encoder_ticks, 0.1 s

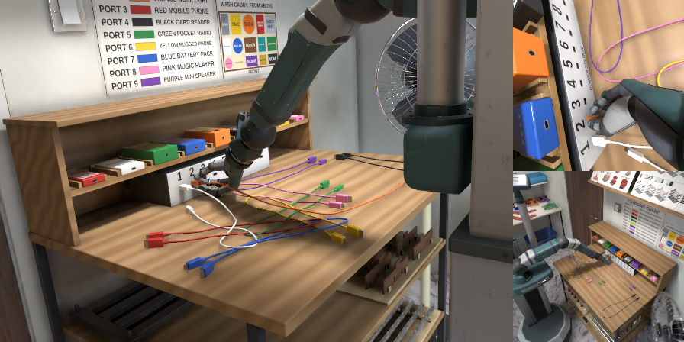R joints -84 72 66 -6 139, 133 792 827, -29 94 -20, 52 -2 -85, 10, tips 15 34 124, 24 58 124, 2 61 125. Torso joints 645. Base. Camera -622 9 1117, 75 61 -25, 61 -79 -8
1093,2866,2804,1977,3634,10,15,34,124,24,58,124,2,61,125,645,0,0,2048

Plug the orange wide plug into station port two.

1093,2867,2803,1978,3633,20,15,29,124,24,65,125,5,65,125,645,0,0,2048
